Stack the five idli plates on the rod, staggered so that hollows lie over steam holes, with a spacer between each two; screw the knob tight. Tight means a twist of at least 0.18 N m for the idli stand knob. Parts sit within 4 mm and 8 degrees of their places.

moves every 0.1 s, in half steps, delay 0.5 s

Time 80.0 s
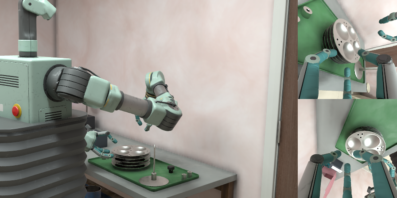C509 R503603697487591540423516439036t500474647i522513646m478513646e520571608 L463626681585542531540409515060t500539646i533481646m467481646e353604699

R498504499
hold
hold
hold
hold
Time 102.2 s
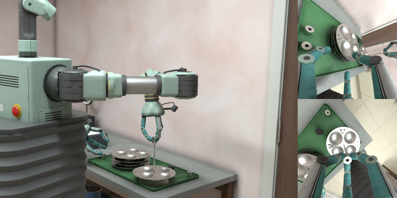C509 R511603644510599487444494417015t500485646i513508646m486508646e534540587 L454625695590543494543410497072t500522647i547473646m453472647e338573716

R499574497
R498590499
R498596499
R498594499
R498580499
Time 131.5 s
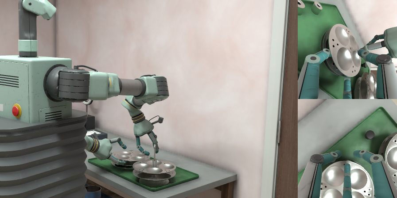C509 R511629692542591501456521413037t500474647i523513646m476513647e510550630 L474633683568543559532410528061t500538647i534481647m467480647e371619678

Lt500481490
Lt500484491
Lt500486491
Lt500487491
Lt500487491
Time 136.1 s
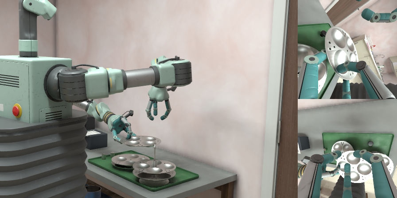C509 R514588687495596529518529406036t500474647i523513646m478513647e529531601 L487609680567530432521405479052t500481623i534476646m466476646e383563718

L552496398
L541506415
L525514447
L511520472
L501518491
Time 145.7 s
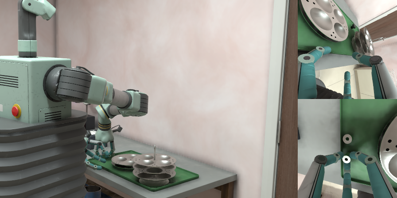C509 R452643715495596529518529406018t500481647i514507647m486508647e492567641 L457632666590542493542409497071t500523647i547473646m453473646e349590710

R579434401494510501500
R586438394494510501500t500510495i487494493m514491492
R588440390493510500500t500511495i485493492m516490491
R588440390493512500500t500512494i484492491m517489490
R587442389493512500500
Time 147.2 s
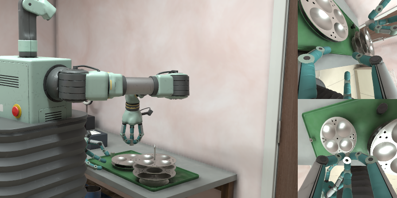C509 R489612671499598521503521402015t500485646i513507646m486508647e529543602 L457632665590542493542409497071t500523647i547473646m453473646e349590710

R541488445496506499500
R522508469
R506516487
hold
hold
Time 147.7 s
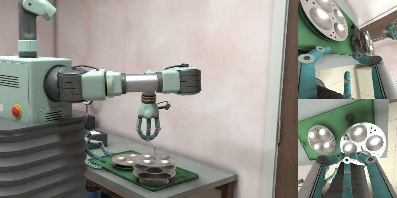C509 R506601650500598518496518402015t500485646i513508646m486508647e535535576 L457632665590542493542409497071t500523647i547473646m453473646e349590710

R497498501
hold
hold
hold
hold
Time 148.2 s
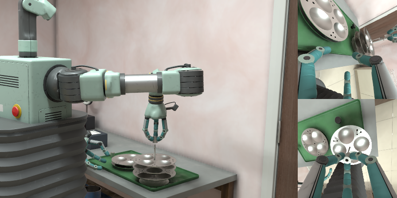C509 R512602643501599516493516401015t500485646i513508646m486508647e536536568 L458632665590542493542409497071t500523647i547473646m453473646e349590710

R496498502
R494498501
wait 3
R500498500505500503500i489496495m514492492
R501500498510500507500
R503504499
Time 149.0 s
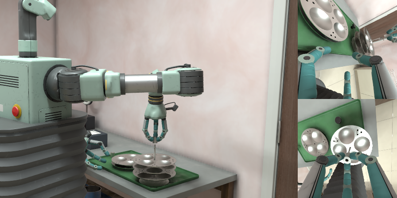C509 R512602644501599516493516401015t500485646i513508646m486508647e536536569 L458632665590542493542409497071t500523647i547473646m453473646e349590710

R499508497507500504500
R498514499
R498518499
R498530499
R498544499
R498560499
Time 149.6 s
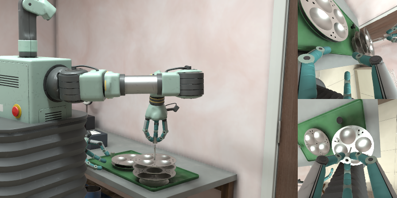C509 R512602644498598519493519402015t500485646i513508646m486508647e536537566 L457632665590542493542409497071t500523647i547473646m453473646e349590710

R497568498
R497562498
R496550499
R497530501
hold
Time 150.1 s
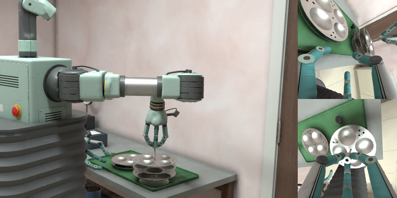C509 R512608644498598520493520402015t500485646i513508646m486508647e536540566 L457632665590542493542409497071t500523647i547473646m453473646e349590710

hold
hold
Rt499507497m515491492
hold
Rt500504498i494498497m508495496 L497498512t500516500i486508500m514508500
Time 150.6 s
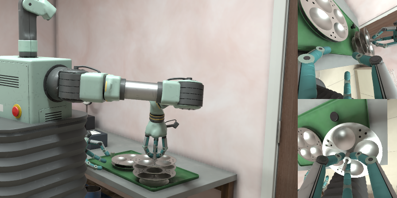C509 R512619644498598520493520402015t500485646i513508646m486508647e536546567 L458632665590542493542409497071t500523647i547473646m453473646e349590710

R498496499500502500500t500501500i499500500m500500501 L495498533
R498496499500504500500t500499500i501501500m499501500 L493496562
Rt500497500i502501500m498501500 L490496589m505503500
R498484503t500496500i503502500m497502499 L488496609
R497460508500498500500t500492500i507504500m493504499 L486498620
R500442533501496498500t500493500i507504500 L492502612
R502440570 L503512590
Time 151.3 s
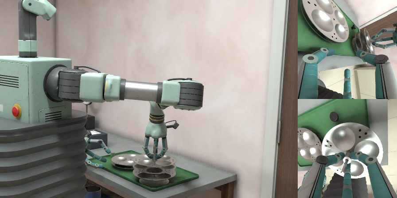C509 R512620644498598520492520402017t500484646i514509647m485509648e535546567 L457632668590542493542409497064t500536647i536479647m464479647e349589710

R499462604500500493500i503501500 L518520560
R492490629498504484500t500499500e482484648 L527526532
R483514639496508476500 L527524510
R477528641498510470500
R474534638499510468500
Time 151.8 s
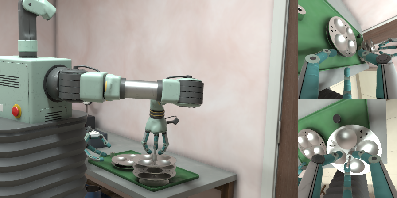C509 R512614646498598521492520402033t500476646i521512647m479513647e536544568 L455632689590542493542409497061t500539647i533480647m467481647e341580714

R474536638500510467500
R474538638497510467500
R474540638497510467500 L499498497
R477542631499508468500
R479546613501508472500
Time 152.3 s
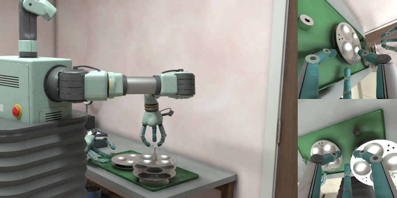C509 R511614672511598519491520402036t500474646i522513647m477513647e532541594 L460637695590542493542409497061t500539647i533480647m467481647e344582714

R485550581501506479500
R492554545
R498544518
R502528501
hold
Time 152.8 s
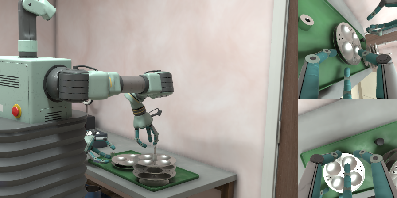C509 R506622700533593516489520403036t500474646i522513647m477513647e515545626 L460637695590542493542409497061t500539647i533480647m467481647e345582714

R501502496
hold
hold
hold
hold
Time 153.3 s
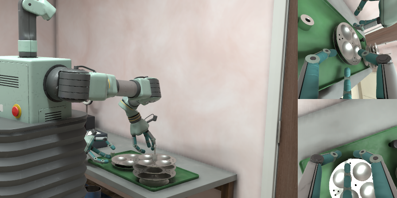C509 R505631708539591515488521403036t500474646i522513647m477513647e503552636 L460637695590542493542409497061t500539647i533480647m467481647e345582714

R502496494
hold
hold
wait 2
R502512497
R505526496 L501498498
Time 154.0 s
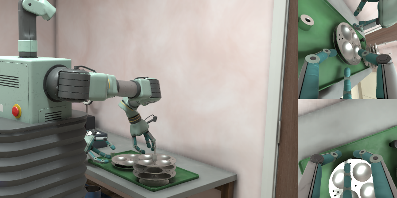C509 R505632708539591515489521403036t500474646i522513647m477513647e503553636 L460637695590542493542409497061t500539647i533480647m467481647e345582714

R505534496
R502530497
R502520497 L508498495
R499514497 L518498495
L532498495
L544496495
L549496494
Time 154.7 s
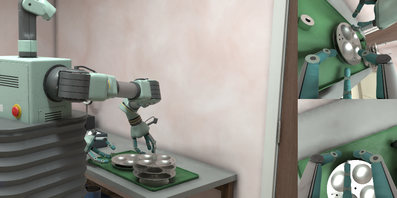C509 R506635708539591515489521403036t500474646i522513647m477513647e503555636 L460637695590542493542409497061t500539647i533480647m467481647e345582714

R501498496 L548496493
R501490496m497502501 L536498492
R501480496 L522498495
R499468497m496502501
R499462497m497502501 L504496498
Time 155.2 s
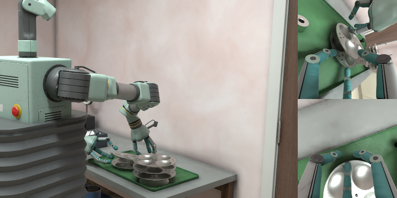C509 R506638708539591515489521403034t500474646i522513647m479512646e502557636 L464637695590542493542409497061t500539647i533480647m467481647e349582714

R499468497
Rm501500500
R501490496
hold
hold
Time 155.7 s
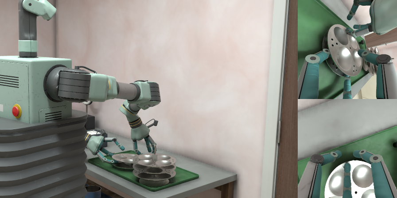C509 R506636708539591515488521403035t500474646i522513647m478513646e503556636 L471637694590542493542409497061t500539647i533480647m467481647e355583715

hold
Lt500490502
Lt500487500
Lt500478494
Lt500475489
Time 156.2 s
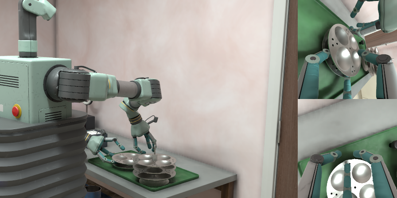C509 R506632708539591515488521403036t500474646i522513647m477513647e504553636 L471637694590542493542409497061t500539647i533480647m467480647e356583715

Lt500477488
Lt500482490
Lt500485491
Lt500486492
Lt500487492
Lt500488492
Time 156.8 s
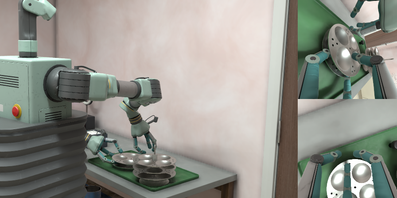C509 R506632708539591515488521403036t500474646i522513647m477513647e504553636 L471637694590542493542409497046t500516642i533480647m467480647e356583715

Lt500487487
Lt500486485
Lt500488488i500502500m500502500
Lt500491491i499505500m501506500
R497484498500498500500 Li499507500
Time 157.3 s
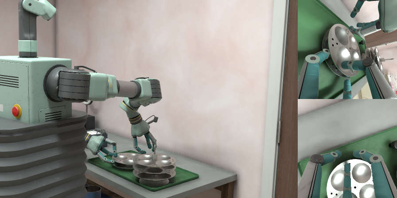C509 R506632708539591515488521403036t500474646i522513647m477513647e504553636 L471637694590542493542409497042t500490628i533480647m467480647e356583715

R493462500 Lt500493492i498507500
R471448507500492507500 Lm502509499
R437452519502484516500
R405464529504474524500
R384474539506468528500
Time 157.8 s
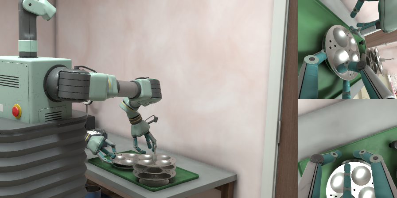C509 R506632708539591515489521403036t500474646i522513647m477513647e504553636 L471637694590542493542409497052t500481623i534476647m466475647e356583715

R377478542508466532500 L499488497499500497500
R372480543507466533500 L499470497499500494500
R377482542507468533500 L498446496499498490500
R385482537506470530500 L498420496500498486500
R401484531505474525500 L500402488499496483500
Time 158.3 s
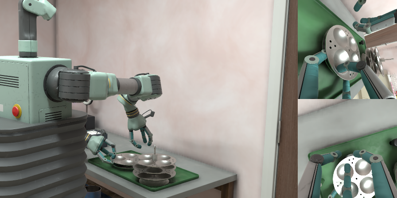C509 R498625710532593518494521402036t500474646i522513647m477513647e504549637 L471637694590542493542409497052t500481623i534476647m466476646e356583715

R423486523504478519500 L508394474498496482500
R447490515503484514500 L522404448498494484500
L539422418499492490500
R490496501 L552442398500492493500
L554458392499490497500
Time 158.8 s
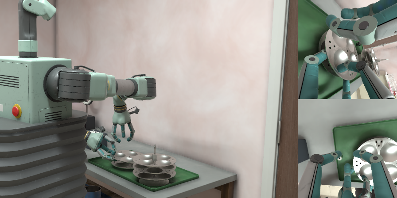C509 R473622719507596527511526404036t500474646i522513647m477513647e498551641 L471631694592538494538408498052t500481623i534476647m466476646e353581715

L546470404501492498500
L536476423500492500500
L524482449
L512488470
hold
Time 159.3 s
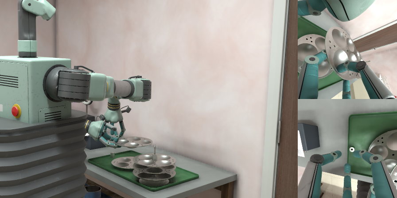C509 R462621723495596528519529406036t500474646i522513647m477513647e495553643 L475613684595530498530405500052t500481623i534476647m466476646e358580716

hold
hold
L508476484502500501500
L516456468
L533440438502500504500
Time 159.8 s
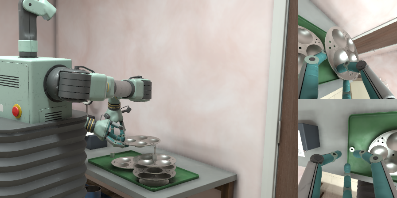C509 R462621723494596529518529406036t500474646i522513647m477513647e495553643 L483609670596530502530404501052t500481623i534476647m466476646e372586712

L546442415
L559460395
L561478389
L555496397
L545506417
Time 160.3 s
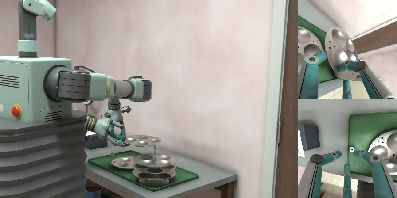C509 R462621723495596528518529406036t500474646i522513647m477513647e495553643 L484607669595530502530405501052t500481623i534476647m466476646e374585712

L528516446
L513522473500500500500
L502518489
L498510496
hold
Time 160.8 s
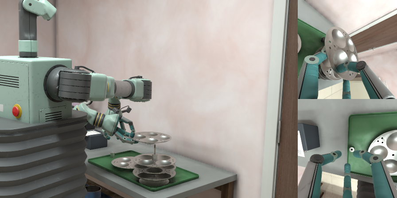C509 R462621723494596529518529406036t500474646i522513647m477513647e495553643 L495600650595532502532405500052t500481623i534476647m466476646e395587703

hold
hold
hold
hold
hold
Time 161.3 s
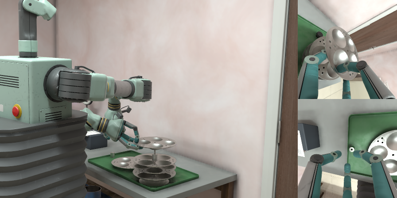C509 R462621723494596529518529406036t500474646i522513647m477513647e495553643 L498603644595532503532405501052t500481623i534476647m466476646e400591697

L497496501
hold
hold
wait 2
L499498497
L499500497
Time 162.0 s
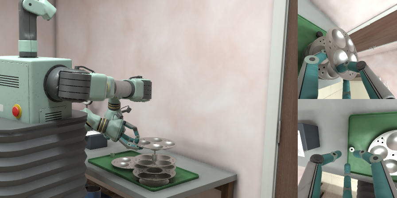C509 R462621723494596529518529406036t500474646i522513647m477513647e495553643 L498604644595532503532405501052t500481623i534476647m466476646e400591697

L498504496
L498506496
L498508496
L498508499
L498508499
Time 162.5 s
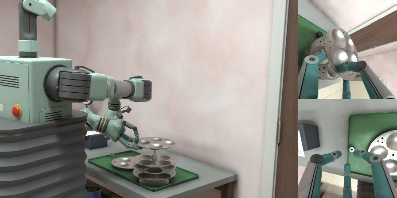C509 R462621723494596529518529406036t500474646i522513647m477513647e495553643 L498603644595532503532405501052t500481623i534476647m466476646e400591697

L498506499
hold
hold
hold
hold
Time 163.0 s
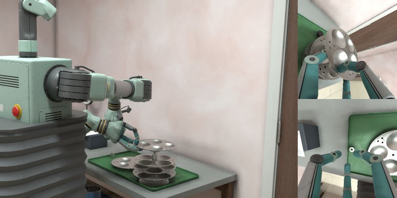C509 R462621723494596529518529406036t500474646i522513647m477513647e495553643 L498605644595532503532405501052t500481623i534476647m466476646e400592697

hold
L499516497
L499536497
L498548499
L498546499
L498530499
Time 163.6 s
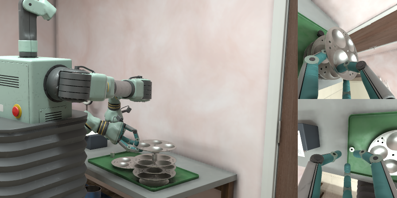C509 R462621723494596529518529406036t500474646i522513647m477513647e495553643 L498606644595532503532405501052t500481623i534476647m466476646e399592697

hold
hold
hold
hold
Lt500517517i513492500m487492500
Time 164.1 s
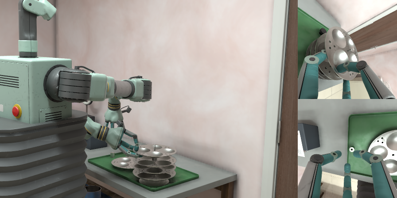C509 R462621723494596529518529406036t500474646i522513647m477513647e495553643 L498612644595532503532405501052t500481623i534476647m466476646e398595695

Lt500520518i515492500m486492500
Lt500517515i515492500m485492500
Lt500512505i508497499m491496499
Lt500510502i501502499m498501499
Lt500510502i499504500m501503500
Lt500510501i498504500m502504500
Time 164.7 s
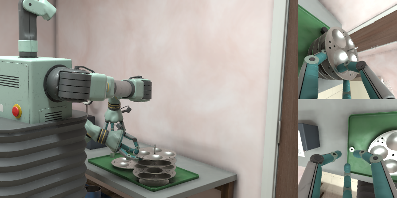C509 R462621723494596529518529406036t500474646i522513647m477513647e495553643 L498615644595532503532405501052t500482625i535475647m465476647e397596695

Lt500517505
hold
hold
Lt500503501
hold
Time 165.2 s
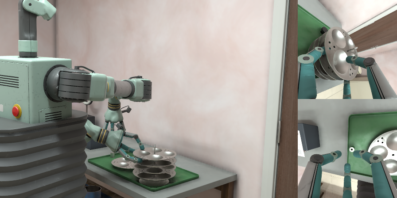C509 R462621723494596529518529406036t500474646i522513647m477513647e495553643 L498615644595532503532405501064t500506642i548470647m451470646e397596695

hold
R498518496 L485498497
R498538496 L471498497
R498562496 L442500498
R498568499 L420500502500502500500
R498564499 L403512525501510503500
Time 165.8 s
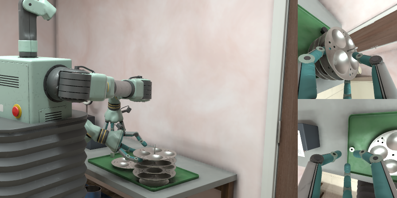C509 R462621723494596529518529406036t500474646i522513647m477513647e495553643 L498615644595532503532405501072t500523647i547472647m452473646e397596695

R498550499 L400522551502518504500
R498530499 L403536580503528507500
R499514497 L404542595503534507500
R499504497 L406546603502536508500
L408546605502538508500
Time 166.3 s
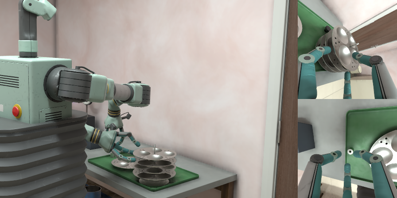C509 R462630723494596528518529406036t500474646i522513647m477513647e493558643 L490615644595532502532405500072t500523647i547473647m452473646e392598696

L409546606501538510500
L411546604501538510500
L414544599502536508500
L419542588500534507500
L434534572500528507500
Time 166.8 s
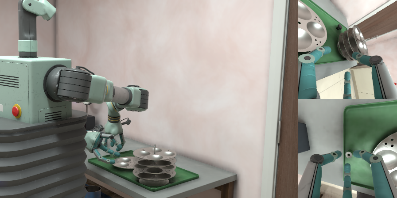C509 R462636723495596528518529406036t500474646i522513647m477513647e492563643 L470623660592536485535407492072t500523647i547473647m452473646e368586712

L449526553498522506500
L470512531
hold
hold
L499498497
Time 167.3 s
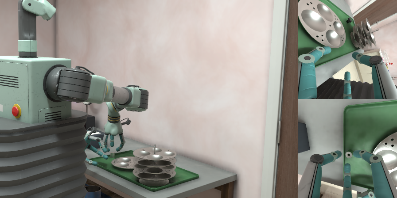C509 R462636723495596528518529406036t500474646i522513647m477513647e492563643 L453632679584541463537409483072t500523647i547473647m452473646e345575717

hold
hold
hold
hold
L503498495
hold
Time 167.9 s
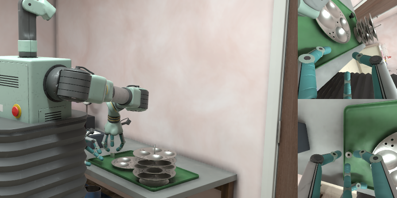C509 R462636723495596529518529406036t500474646i522513647m477513647e492563643 L447635685580542457537409480072t500523647i547473647m452473646e340575716

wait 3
R501516496t500505500i495497500m505497500
R502532497
R502544497
R501538498t500505500i495497500m505497500
R501524496i495497500m505497500
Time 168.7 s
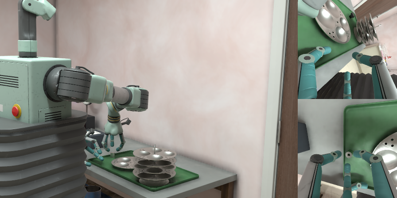C509 R462636723495596528518529406036t500474646i522513647m477513647e492563643 L448635685580542457537409481072t500523647i547473647m452473646e340575716

Rt500505500i495497500m505497500
R501502496t500499500i495497500m505497500
R501500496t500501500i498499499m502499499
Rt500506497i492496496m508496496
R499496497t500513494i487493492m514493492
